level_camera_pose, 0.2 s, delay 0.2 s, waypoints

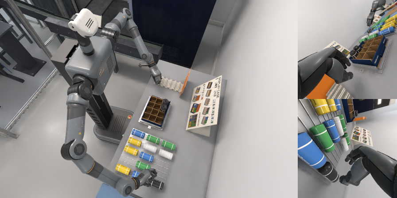R 38 1165 46, 60 75 -27, 45 -4 89, 51, tips 17 13 124, 27 80 125, 6 80 125, -13 40 67. L 87 1147 792, 22 91 -36, -46 42 78, 20, tips 17 -29 123, 25 -65 124, 6 -65 124, -13 -40 66. Base. Camera 1275, 2 88 48, 100 -2 0
R510791261560575473545496589051t500500500i500500500m500500500r500500500 L522787448522591464454542578020t500500500i500500500m500500500r500500500 B500500500

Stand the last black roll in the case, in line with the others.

R510797260560576476537501593051t500499500i500501500r500500499 L522787448521591463454542578020
